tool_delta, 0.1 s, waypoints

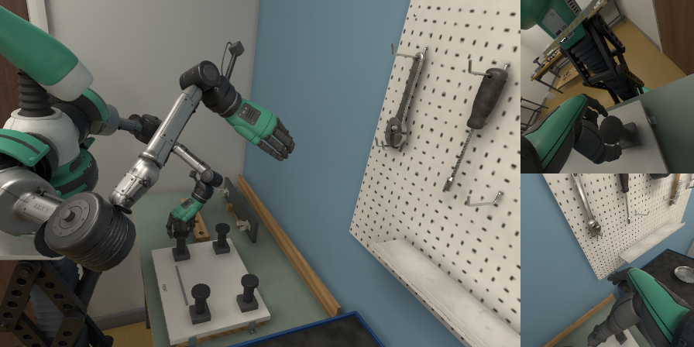R 48 277 775, 25 67 70, 89 13 -44, 96, tips 15 -12 123, 21 106 124, 4 106 125, -13 107 122, -28 104 102. L -194 747 1014, 0 100 -1, 79 0 61, 40, tips 15 -9 124, 15 -83 125, 6 -45 63, -10 -43 57, -22 -42 52. Base. Camera 852, 5 44 90, 99 -11 0

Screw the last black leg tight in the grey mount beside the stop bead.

R500500500500500500500 L498499498500500421509t500506500i500493500m500502510r500503507l500502505 B500500500
